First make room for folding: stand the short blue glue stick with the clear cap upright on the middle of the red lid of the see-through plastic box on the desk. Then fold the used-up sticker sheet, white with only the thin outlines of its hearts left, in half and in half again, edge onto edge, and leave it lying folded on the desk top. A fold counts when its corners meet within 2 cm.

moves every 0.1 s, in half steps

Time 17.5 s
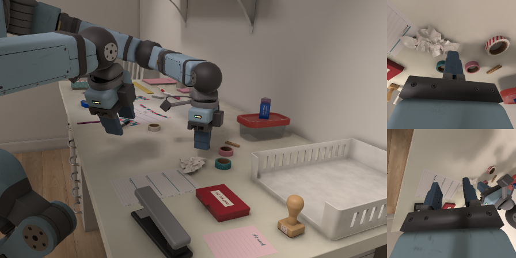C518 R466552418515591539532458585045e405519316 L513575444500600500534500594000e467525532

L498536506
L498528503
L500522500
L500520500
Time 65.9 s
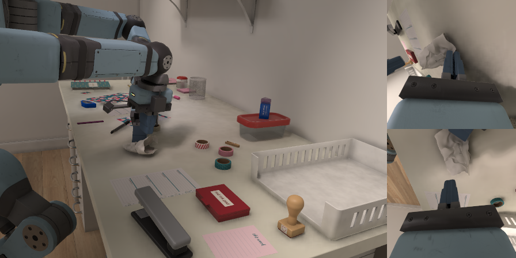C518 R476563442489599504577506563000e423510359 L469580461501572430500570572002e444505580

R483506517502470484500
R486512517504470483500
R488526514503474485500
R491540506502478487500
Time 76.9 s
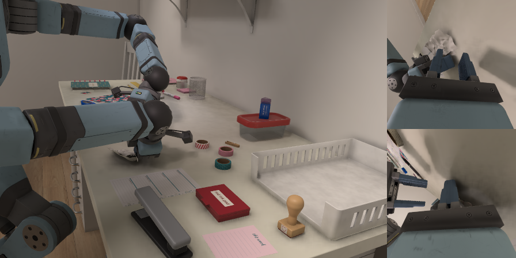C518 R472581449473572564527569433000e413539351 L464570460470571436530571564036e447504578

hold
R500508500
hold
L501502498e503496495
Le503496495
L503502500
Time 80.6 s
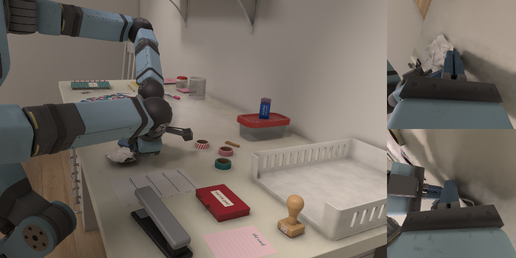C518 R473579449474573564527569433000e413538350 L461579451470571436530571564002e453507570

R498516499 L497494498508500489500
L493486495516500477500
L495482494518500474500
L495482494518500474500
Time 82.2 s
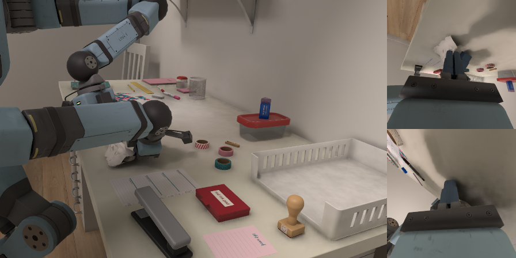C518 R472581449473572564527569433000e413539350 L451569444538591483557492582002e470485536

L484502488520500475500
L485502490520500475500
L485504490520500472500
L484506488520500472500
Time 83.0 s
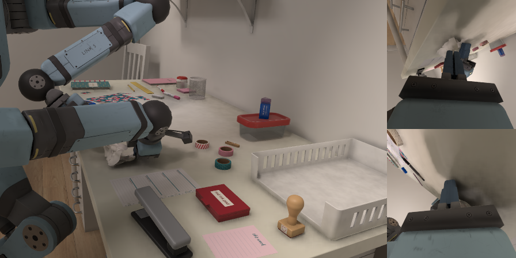C518 R472581449473572564527569433000e413539350 L444570440569572505546451574002e473486498

hold
hold
R498494499
R495478497
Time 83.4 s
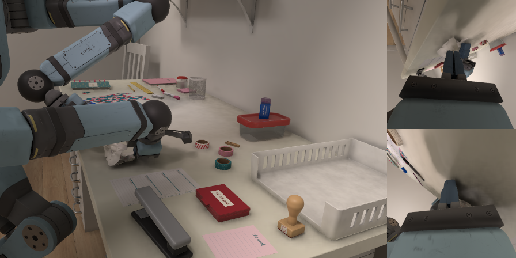C518 R472580449473572564527569433000e413538350 L444570440569572505546451574002e473486498

R497468493498498499500
R498466489498494499500
R498470479498486499500
R499474470498480499500
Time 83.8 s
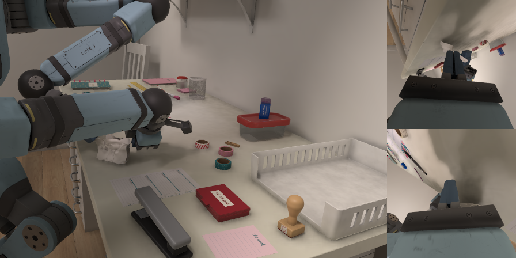C518 R471573446471573561531568434000e414535347 L444570440569572505546451574002e473486498

R501478464497476498500
R501480467497476498500
R501486478498486499500
hold
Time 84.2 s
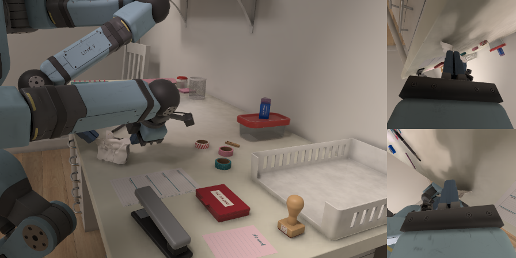C518 R472569439463575555542566438000e415531346 L444570440569572505546451574002e473486498

hold
hold
hold
R506500512502508501500 L508500506493500510500
R511498522502514501500 L516502509485500521500
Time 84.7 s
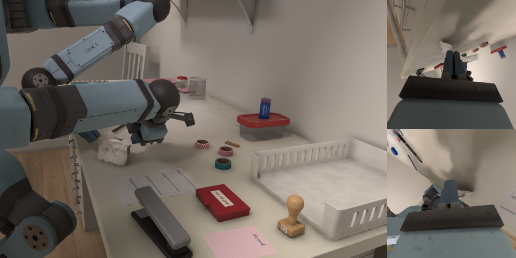C518 R472569440465574557539567437000e415531346 L446570440565576502548456576002e473485501

R512498528502518501500 L520504514482500526500
R513498526503518502500 L518504513480500528500
R514496525503518502500 L516502512480500528500
R513496524502518501500 L518502513482500526500e487498588
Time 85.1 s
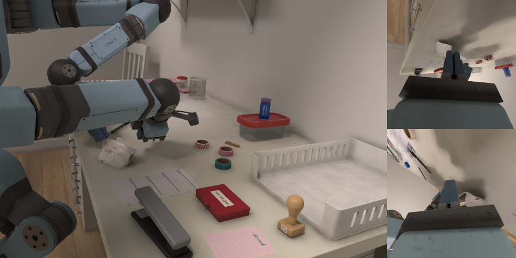C518 R475568446472573562529568433000e415532349 L450571443548587490555479581002e472486523

R507498515 L518502513482500526500e482496581
R502500504 L516504512483500527500e481504579
L516508512483500527500e479514575
L516510512482500526500e478512570
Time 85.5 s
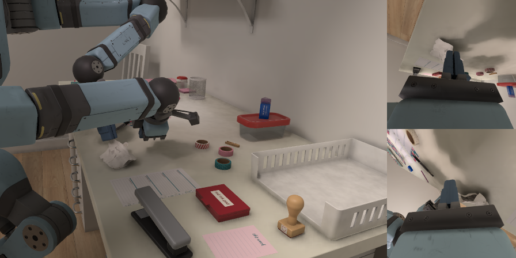C518 R476568448473573563528569433000e416532349 L453572446530593478557501582002e468487540

L516510512482500526500
L516510512482500526500
L516512512482500526500
L516512512482500526500
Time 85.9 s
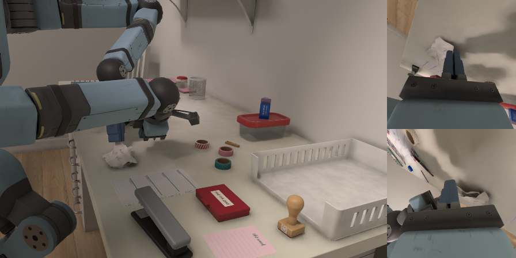C518 R476568448473573563528569433000e416532349 L457574448511593465554524581002e463489553

L516512512482500526500
L515510510483500525500
L510506507490500515500
L503500502497500505500e498494503
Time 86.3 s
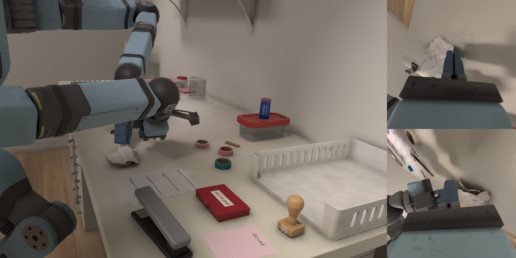C518 R476568448473573563528568433000e416532349 L460576450498590456550540577002e459492561

hold
hold
R488518499 L500502500
R478536499
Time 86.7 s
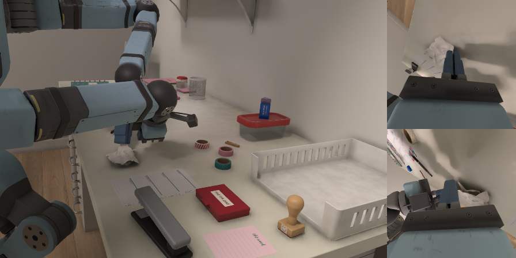C518 R474571447473573563528568432000e415532349 L459576450497590456550540577002e460491560

R480538498
R487534498
R493532500
R497530500
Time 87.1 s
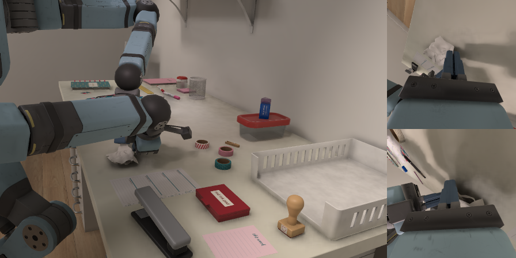C518 R472578447473573563528569433000e413537348 L459576450498590456550540577002e460491560

R499528502
R500526500 L498498499501500498500
R500516500 L494492498508500489500
L491486496515500479500
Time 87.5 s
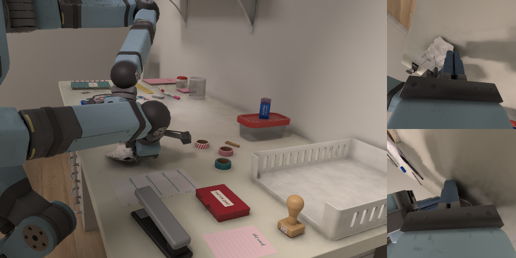C518 R472581447473572564527569433000e412538349 L458575450503591460552533579002e460490559

L489484492518500474500
L489484492520500472500
L486484492520500472500
L483488490520500472500e525478437
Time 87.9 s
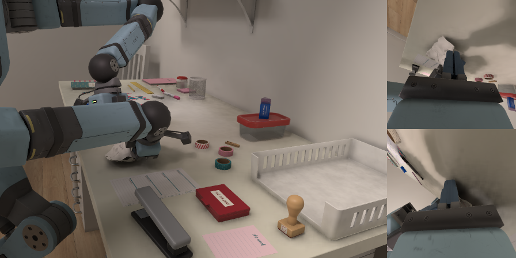C518 R472581447473572564527569433000e412538349 L455571448523594473556509582002e464487551

L479492488520500472500e526484428
L476492485520500472500e526488421
L473496486520500472500e526490411
L473500486520500472500e523494401
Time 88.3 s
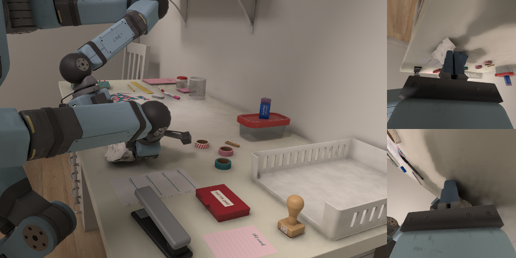C518 R472581447473572564527569433000e413539349 L449569445544589487556485582002e470483533

L473508486520500472500e521502397
L473512486520500472500e515508388
L472516485520500475500
L473520486519500477500
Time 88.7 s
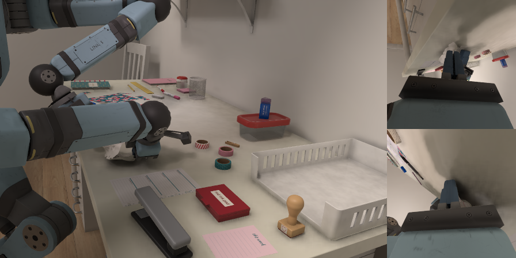C518 R472581447473572564527569433000e413539349 L443572442561579499550462578002e474485509

L479522488514500480500
L483524490512500484500
L484524491510500485500
L486524492509500487500
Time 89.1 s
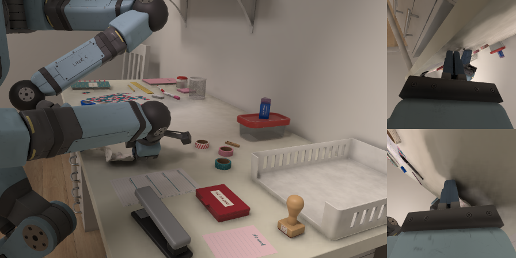C518 R472581447473572564527569433000e413539349 L439577439571570506544449574002e473492492

L491514496
hold
L502502501
L503502500
hold
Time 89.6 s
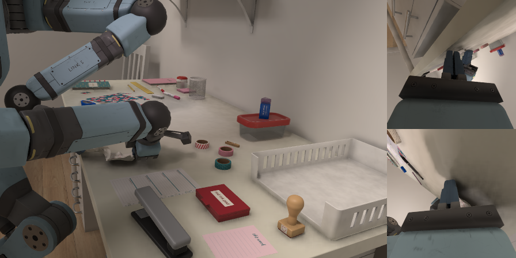C518 R472581447473572564527569433000e413539349 L438578439572569507543447573002e472494488

hold
L500502500
L496502499
L491504499
L488504499e498502486
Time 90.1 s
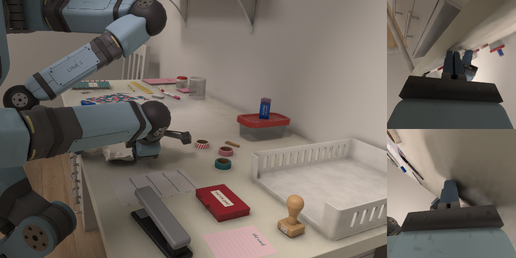C518 R472581447473572564527569433000e413539349 L437578439572569507543447573002e472495487

L488502499
L490502498
L490504498
L491504499
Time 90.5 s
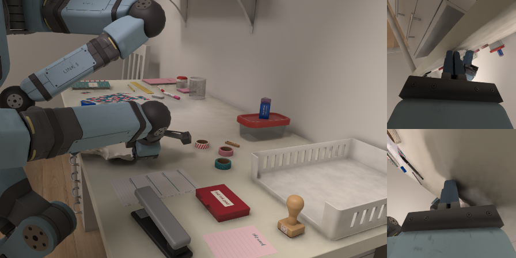C518 R472581447473572564527569433000e413539349 L434579438572569507543447573002e472496484

hold
hold
L509498501
R500514500 L516496502
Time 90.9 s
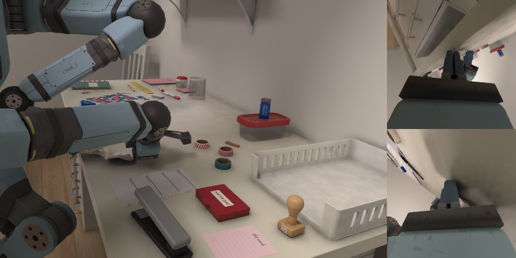C518 R472581447473572564527569433000e413539349 L434578438572569507543447573002e472496484

R500504500 L520496502
R501494498 L520496502
R500484497 L513496502501500498500
R495478494500496497500
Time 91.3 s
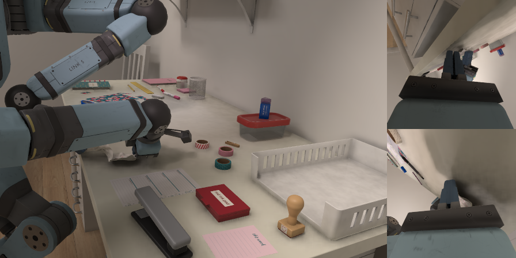C518 R472579447473573563527569433000e413538348 L438577439573568507543447573002e472493487

R488484486498490499500
R485490480498484499500
R487492476498484499500
R493492475498484499500
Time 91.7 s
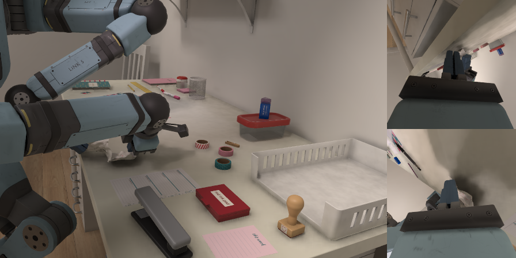C518 R469576443468574559535567435000e413536345 L438577439573568507543447573002e472493487

R498494474498484499500
R503496478498484499500
R503498485497490500500
hold
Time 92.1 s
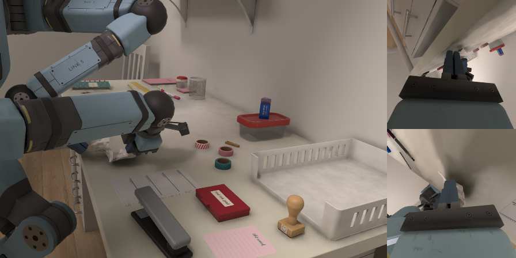C518 R469575438463575555542566438000e414534345 L438577439573568507543447573002e472493487

hold
hold
R504506498503500502500
R508514496508500503500
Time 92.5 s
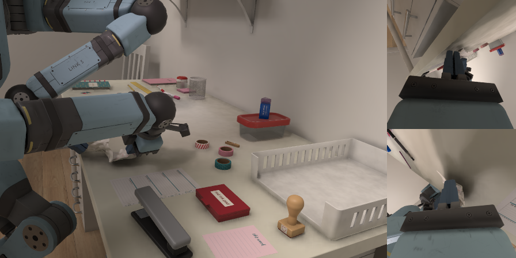C518 R469576438462574556541568439000e413535345 L438577439573568507543447573002e472493487

R505522496
R501526498
R500528500
R501526498 L502498501499500502500
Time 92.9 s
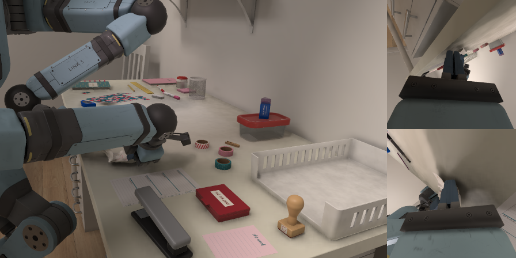C518 R470580438461572557541569440000e413538346 L438577439573568507543447573002e472493487

R501518498 L513488506494500513500
L524478512487500522500e510464586
R500518500497500500500 L530476514482500526500e506460602
L530478514480500528500
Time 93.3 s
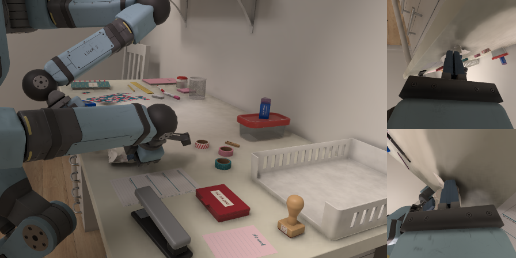C518 R470580438461572557541569440000e413537347 L443572441561579499551463578002e474487503

L532482513480500528500
L534486514481500531500
L532490513481500531500
L529494511479500529500
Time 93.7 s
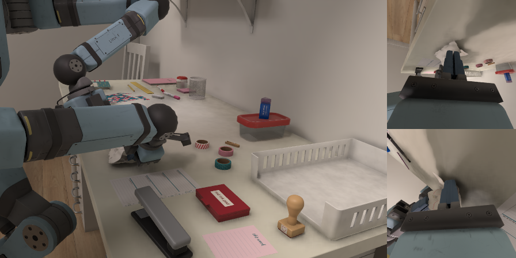C518 R470580438461572557541569440000e413537347 L449569444541590486556487582002e471484529

L527498510479500529500e475502590
L526502508479500529500e475502580
L524504507479500529500e475506570
L523504506480500528500
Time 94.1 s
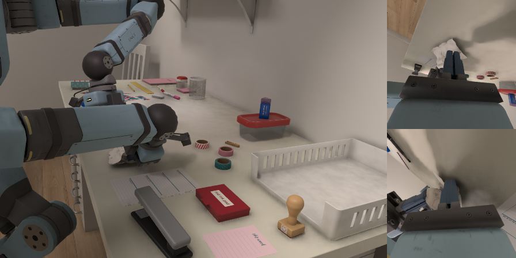C518 R470580438461572557541569440000e413537347 L454569446521594471556512582002e466485547

L517502504488500516500
hold
L501502498499500502500
hold
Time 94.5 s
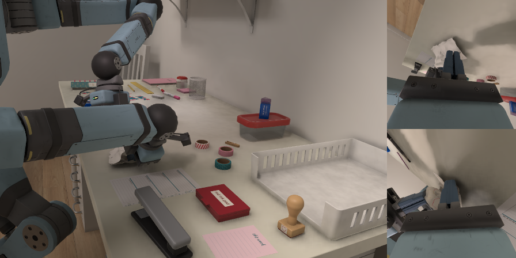C518 R470580438461572557541569440000e413537347 L455569446516593468556518581002e464486551

hold
L509506501495504511500
L513510502488508524500
L518510503486510527500
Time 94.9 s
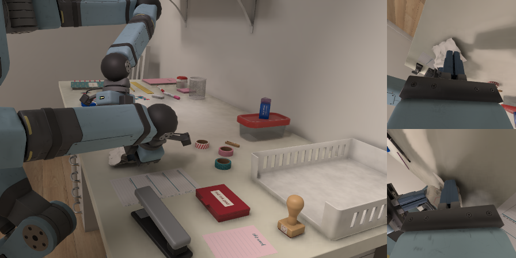C518 R470580438461572557541569440000e413537347 L457570447504593462556529578002e462486554

L516508502486510527500
L516508502486510527500
L516508502486510527500
L516510502484508526500
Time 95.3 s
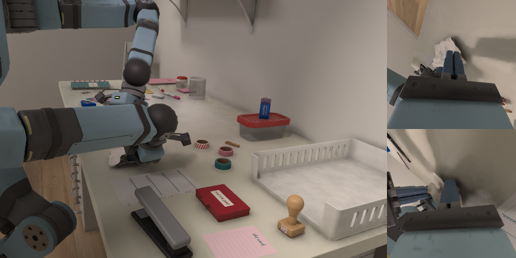C518 R470580438461572557541569440000e413537347 L461572447483587453554548569002e460490559

L516512502484508526500
L517514500486510527500
L517516500486510527500
L517516500485510524500
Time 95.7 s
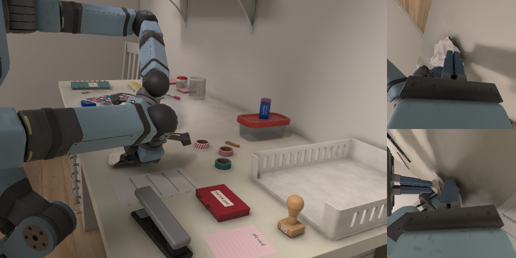C518 R470580438461572557541569440000e413537347 L464574447463576446547565560002e459500562

L516514502487508522500e500534497
L510510500491504516500
L504504498497502505500
hold
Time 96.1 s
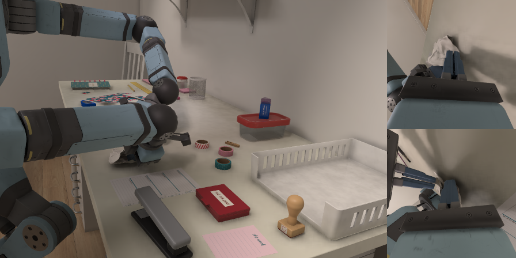C518 R470580438461572557541569440000e413537347 L465576447455569444543572554002e459505561

hold
L507512500
L510522500
L507526500
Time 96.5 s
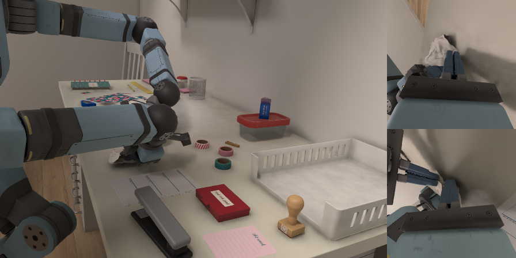C518 R470580438461572557541569440000e413537347 L467578447455570444543572554002e459506561

L504524501
L504520501
R501514498 L503520500
R501502498
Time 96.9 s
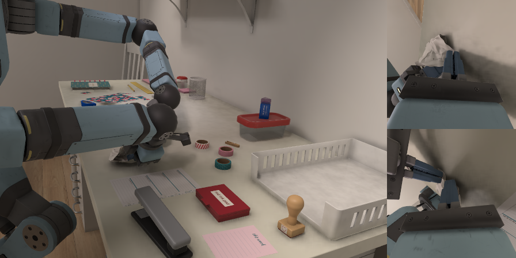C518 R470580438461573557541569440000e413537347 L467580447455569443544572554001e459508560

R505490496498500499500
R526482484499494492500 L502520501
R547482472496486485500
R545484471492482480500
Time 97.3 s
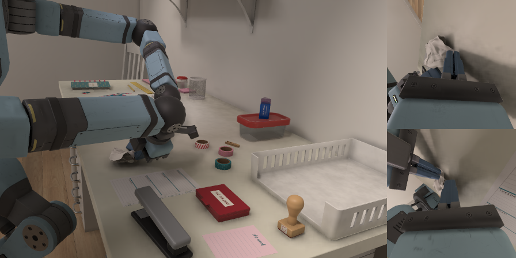C518 R476577433463577552550564442000e414533347 L467580447455569443544573553001e459508560

R529484476492482477500 L502520501
R513480482493480475500
R503478485493478475500
R498478486493478475500
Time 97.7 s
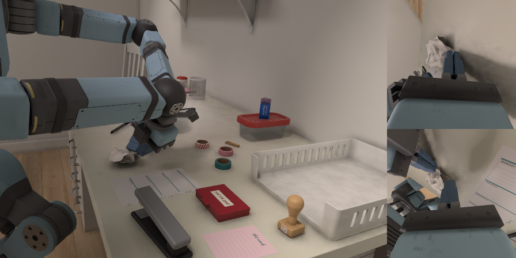C518 R478572430470585543568551447000e416526345 L467580447455569443544573553001e459508560

R498478486493480475500
R496478488493480475500
R495478489494478474500
R494482491493478475500
